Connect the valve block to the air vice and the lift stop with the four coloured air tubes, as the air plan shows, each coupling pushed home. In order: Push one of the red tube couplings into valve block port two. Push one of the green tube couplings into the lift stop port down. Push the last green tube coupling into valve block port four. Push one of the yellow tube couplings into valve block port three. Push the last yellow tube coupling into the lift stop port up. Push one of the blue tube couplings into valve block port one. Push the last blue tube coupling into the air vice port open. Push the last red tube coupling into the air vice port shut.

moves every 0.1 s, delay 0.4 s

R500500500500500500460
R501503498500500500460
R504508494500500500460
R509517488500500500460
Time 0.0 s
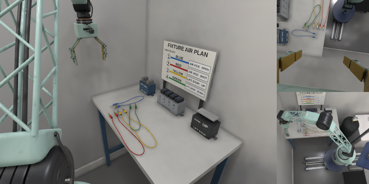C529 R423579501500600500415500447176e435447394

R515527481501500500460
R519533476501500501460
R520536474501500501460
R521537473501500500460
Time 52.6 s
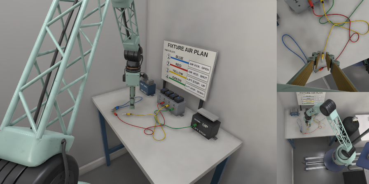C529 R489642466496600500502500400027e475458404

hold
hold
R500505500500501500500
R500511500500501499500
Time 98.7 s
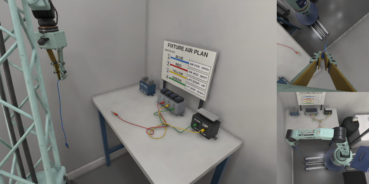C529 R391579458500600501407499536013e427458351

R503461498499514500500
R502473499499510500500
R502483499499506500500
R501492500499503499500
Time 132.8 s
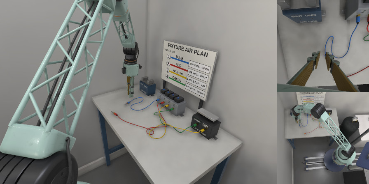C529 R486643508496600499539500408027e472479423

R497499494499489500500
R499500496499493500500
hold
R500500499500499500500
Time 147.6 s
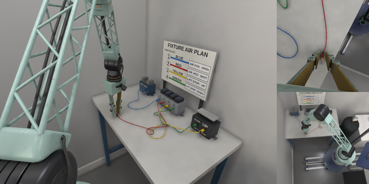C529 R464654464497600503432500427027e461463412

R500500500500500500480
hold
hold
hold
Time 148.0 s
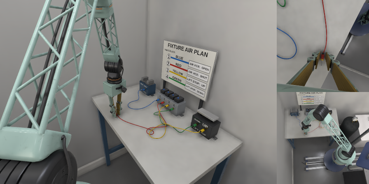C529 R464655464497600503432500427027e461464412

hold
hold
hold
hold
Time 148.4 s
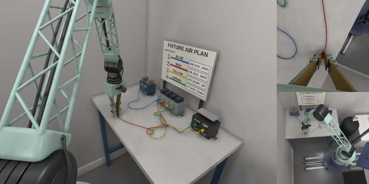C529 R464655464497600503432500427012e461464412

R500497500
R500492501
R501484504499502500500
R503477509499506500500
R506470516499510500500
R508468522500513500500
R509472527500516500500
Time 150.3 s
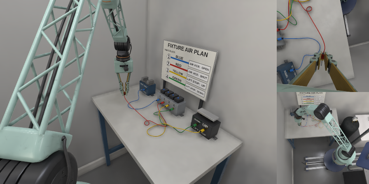C529 R478632498499600501400499491012e465466414

R510506529502517499500
R509506528502517499500
R508505526502515499500
R506504519501511500500
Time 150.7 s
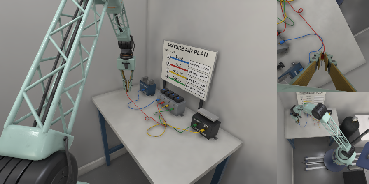C529 R483634511499600500402499518012e468474421

R504502512502507500500
R502501506
R501501502501501500500
hold
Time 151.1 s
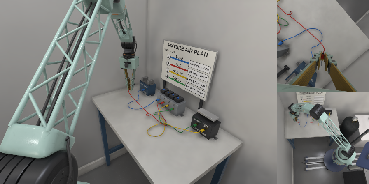C529 R486636521500600500408500539012e470482426

hold
hold
hold
R500500501500502499500
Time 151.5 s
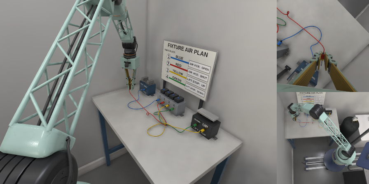C529 R487636523500600502409500541012e470483427

R500501504500505499500
R501503508500509499500
R502504511500513500500
R502504513501515500500
R502504513501516500500
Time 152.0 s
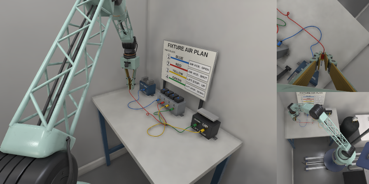C529 R487636524501600502410500545012e470483427

R501505514501517499500
R502506514501516499500
R503505514501515500500
R505506513501514500500
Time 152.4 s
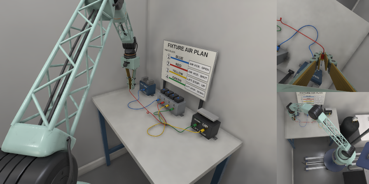C529 R488638529501600501422500563012e470488430

R507508512501511500500
R509509511501507500500
R510510510501505500500
R510509508501504500500
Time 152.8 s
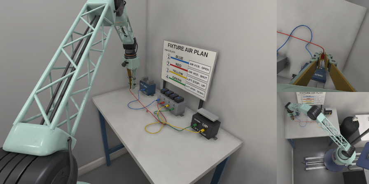C529 R490640534502600501439501579013e471495434

R508505506501503499500
R505504504501502499500
R502502502
hold
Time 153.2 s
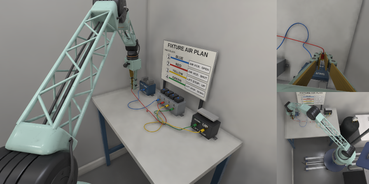C529 R493644539502600500446501584013e473501437

hold
hold
hold
hold
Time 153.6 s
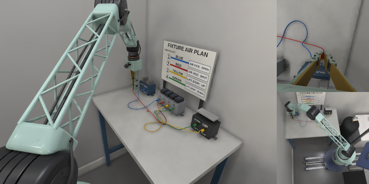C529 R495645540503600501447500585013e473502438

R501500501
R503500502500500501500
R504500503
R505500504500501501500
R505500504
R505501503
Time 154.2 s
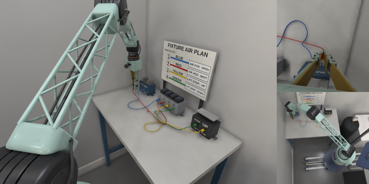C529 R495645540503600501447500585013e474503438

R505500503
R505500503
R505500503
R505500503
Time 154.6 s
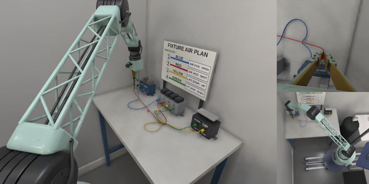C529 R497645541502600501448500585013e476505439

R505500503
R505500504
R506500504
R506500504
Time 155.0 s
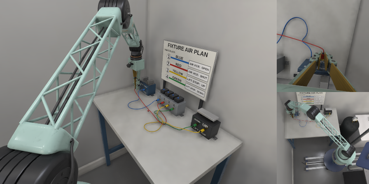C529 R499645542502600501448500585013e477506439

R506500504
R506500504
R507500504
R508500505
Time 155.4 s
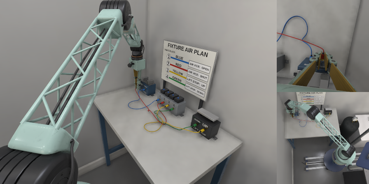C529 R501645544502600501448500585012e478508440

R509500506
R508500506
R508500505
R508500505
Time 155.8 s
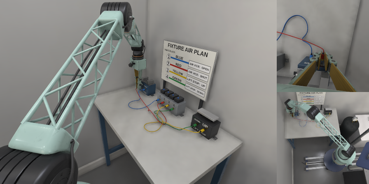C529 R502645545501600500448500585012e479510440

R509500506
R500501500500500500500
R499500500501500499500
hold
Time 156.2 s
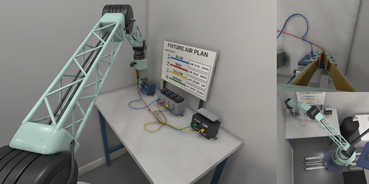C529 R504645546501600500448500585013e480512441

hold
hold
hold
R502500499501500499515
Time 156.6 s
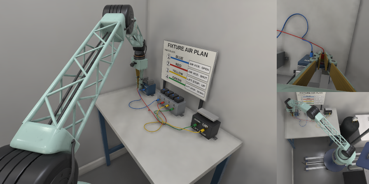C529 R504645546501600501448500585013e480511441

R501499499501500500514
R500496499
R498492498
R492485495
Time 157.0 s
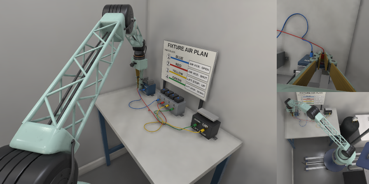C529 R504645546501600500448500585012e480511441

R486480491500500499505
R479474487
R474472484499500500517
R472470482
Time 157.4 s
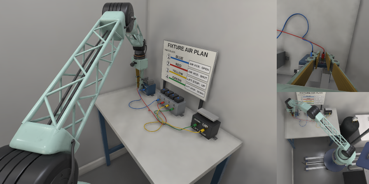C529 R504643545501600501448499585027e479507439

R471469482499500500513
R472469482
R475472484498500501507
R482480488498500501500
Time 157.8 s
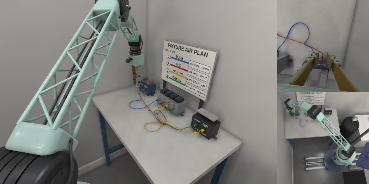C529 R495632539502600502448499585044e472493433

R489487493
R495494497
R498498499
hold
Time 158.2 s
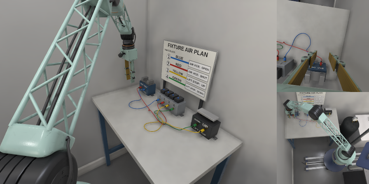C529 R483620533502600503448499585060e466481426

hold
hold
hold
hold
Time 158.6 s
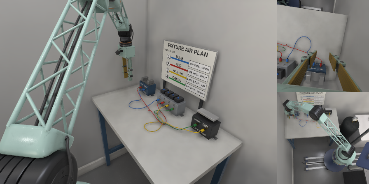C529 R481618531502600502448499585060e465480425

R499500500
hold
hold
hold
hold
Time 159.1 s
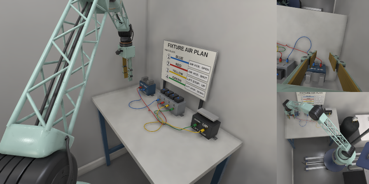C529 R481618531501600501448500585060e465480426

hold
hold
hold
hold
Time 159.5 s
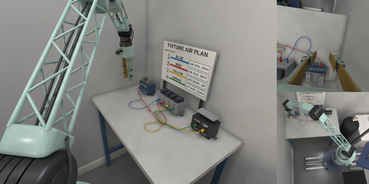C529 R481618531501600501448500585060e465480426

hold
hold
hold
hold
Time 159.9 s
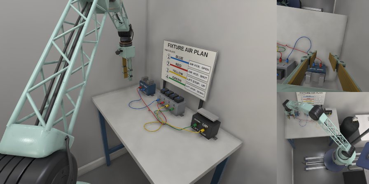C529 R481618531501600501448500585060e465480426

done
